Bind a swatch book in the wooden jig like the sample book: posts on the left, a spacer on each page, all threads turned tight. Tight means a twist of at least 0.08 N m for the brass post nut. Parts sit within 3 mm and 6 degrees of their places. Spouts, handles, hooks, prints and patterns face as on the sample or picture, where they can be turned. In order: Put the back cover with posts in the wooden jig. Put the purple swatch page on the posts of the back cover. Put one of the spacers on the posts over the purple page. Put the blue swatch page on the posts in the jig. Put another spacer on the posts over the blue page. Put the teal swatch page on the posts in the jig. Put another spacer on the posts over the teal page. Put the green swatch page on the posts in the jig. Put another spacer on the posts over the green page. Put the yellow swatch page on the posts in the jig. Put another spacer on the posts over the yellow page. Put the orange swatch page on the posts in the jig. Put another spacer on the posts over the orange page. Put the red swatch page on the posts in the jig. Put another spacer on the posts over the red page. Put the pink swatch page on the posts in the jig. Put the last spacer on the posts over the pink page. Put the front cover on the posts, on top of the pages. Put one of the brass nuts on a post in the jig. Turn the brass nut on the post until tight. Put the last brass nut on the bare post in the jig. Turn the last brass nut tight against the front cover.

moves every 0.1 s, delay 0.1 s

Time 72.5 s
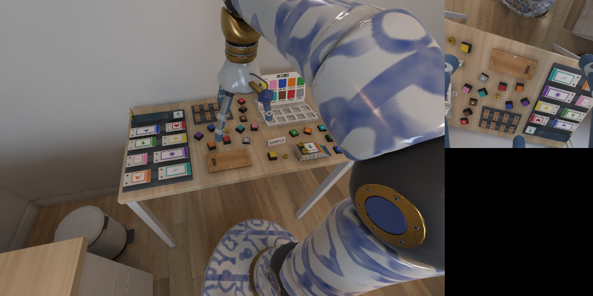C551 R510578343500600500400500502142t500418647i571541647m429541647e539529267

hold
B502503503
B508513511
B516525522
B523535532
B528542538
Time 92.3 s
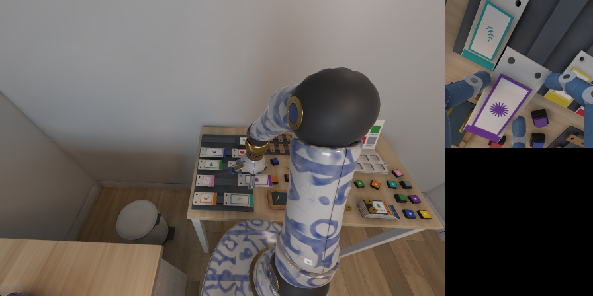C551 R534663347499600500504500600068t500455646i535521646m465521646e538536296

R546492484
R545495484499501499500t500508499i500495500m502494500
R543498485
R539500486
R531503490
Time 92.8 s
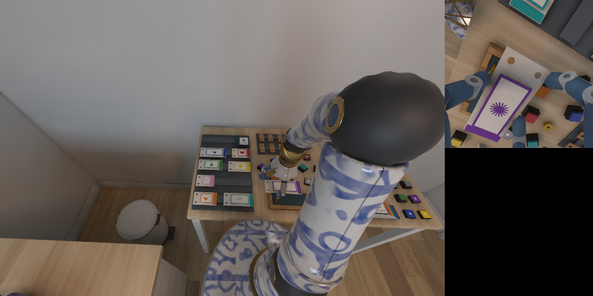C551 R558660338500600500505500600069t500455647i536521647m464521647e545533289

R522507493500501499500
R511510496
R504510498
R500506500
hold
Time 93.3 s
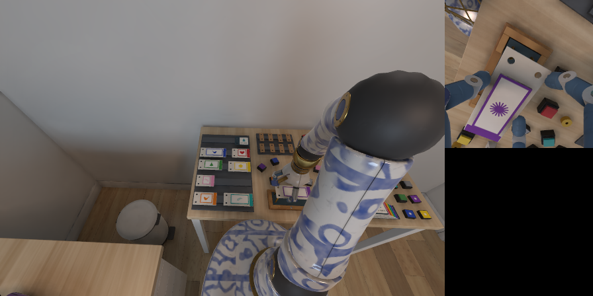C551 R564664336500600500505500600069t500455647i536521647m465521647e548535293

R500500500
hold
hold
R500502500
R500503499500499501500
R500504499
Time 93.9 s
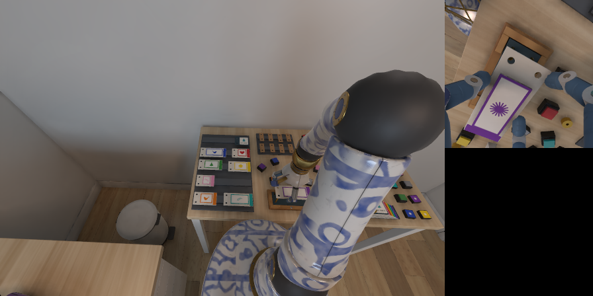C551 R564665336500600500505500600069t500455647i536521647m465521647e548535293

R501504500
R500504500
R500505500
R500507500
R500510500
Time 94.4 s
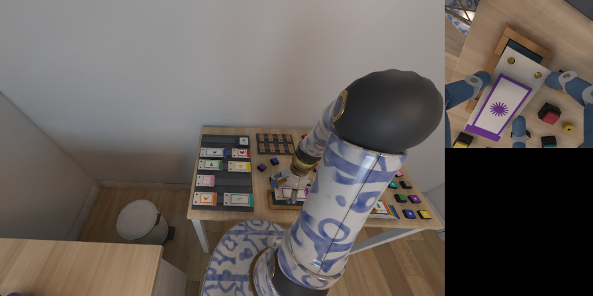C551 R564668336499600500505500600069t500455647i536521647m465521647e549536296

R500515500
R500517500
R500515500
R500511500
R500506500
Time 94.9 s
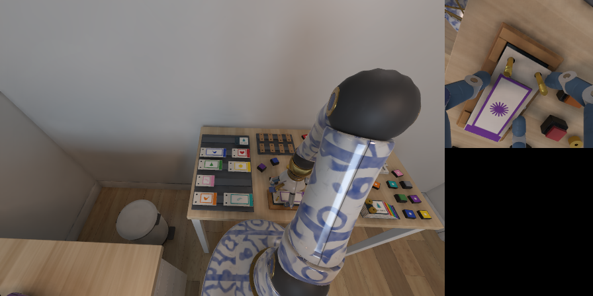C551 R564677336499600500504500600069t500455647i536521647m465521647e552540304

hold
hold
hold
Rt500504500i499498500m501497500
Rt500501500i499500500m500500501
Rt500499500i501501500m499500500
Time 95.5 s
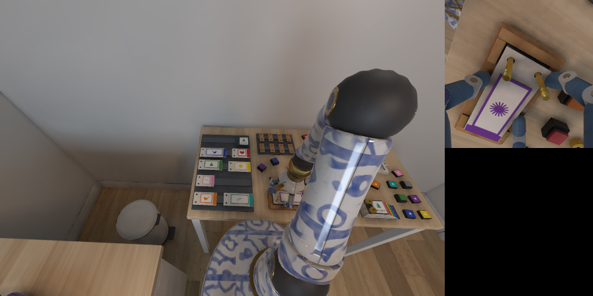C551 R564677336499600500505500600070t500454647i536521647m464521647e552540304

Rt500499500i502501500m499501500
Rt500498500i503501500m498501499
Rt500497500i504501500m497501500
Ri504501500
Rt500499500m498501500
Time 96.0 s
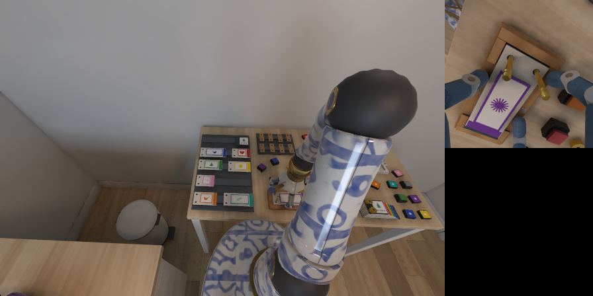C551 R564677336499600500505500600077t500451647i540523646m461523647e552540304

Rt500501500i501501500
hold
R501496500i501501500m498501500
R501489500
R500480500
R499471499
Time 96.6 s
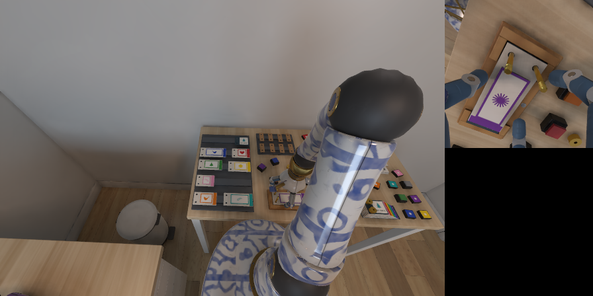C551 R564672336499600500505500600079t500452647i541524646m459524647e550538299

R499468500
R499473502499500500500
R498481509499498501500
R495490520500496502500
R492497532501493503500
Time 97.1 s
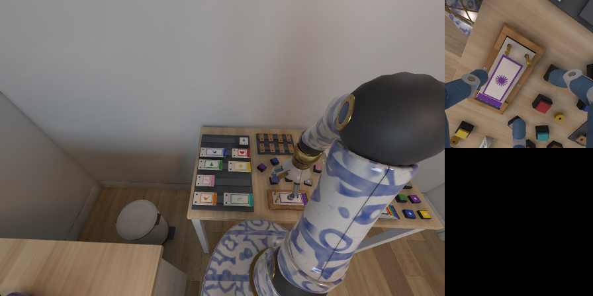C551 R563659341498600500502500600079t500452647i541524646m459524647e547534291

R489502542502489505500
R487505548502487506500e504515533
R486506551502486507500
R485507553503486507500
R486507553504486507500
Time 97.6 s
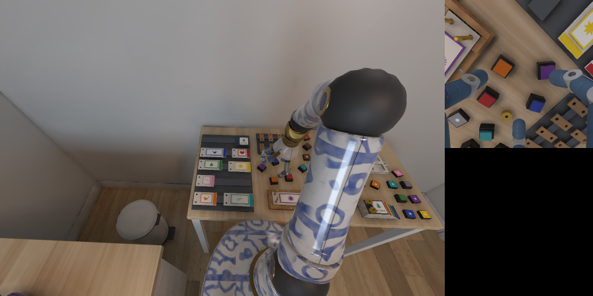C551 R555662367487599501478496597079t500452647i541524646m459524647e551543309

R487506552504486507500
R487507551503487507500
R487508548503488506500
R489509541503491504500
R492510530502494503500
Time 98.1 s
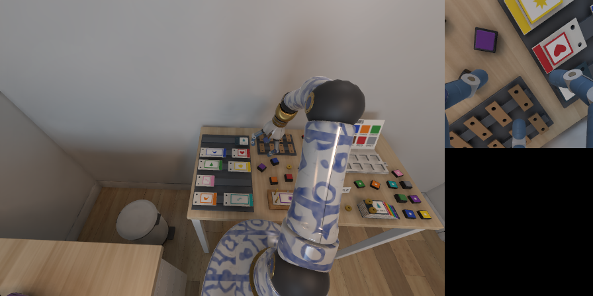C551 R547666393476597500456489589079t500452647i541524646m459524647e555559326

R495511519
R497508510
R499503503
hold
hold
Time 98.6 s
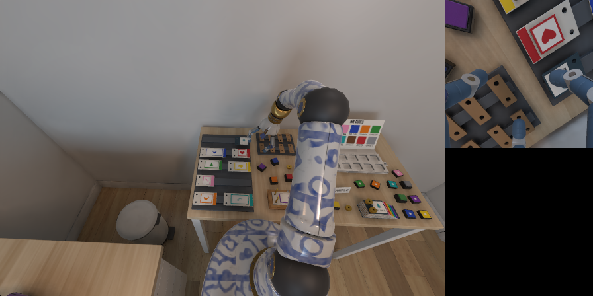C551 R546669399474597500455487588079t500452647i541524646m459524647e555564330

R500500500
R500504500t500505500i496498500m504497500
R500510500501501500500
R500515501t500501500i499499500m501499500
R501515500t500505499i494496499m506496499
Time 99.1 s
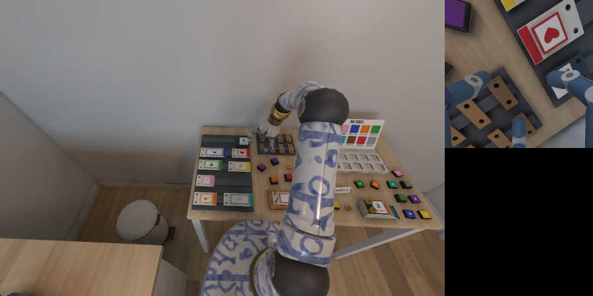C551 R546673399474597502455487588072t500456647i538522646m462522647e556566331

R501513500t500501500i499499500m501500500
R500510500t500504499i496498499m505497499
R500506500t500499500i501501500m499501500
hold
Ri502501501
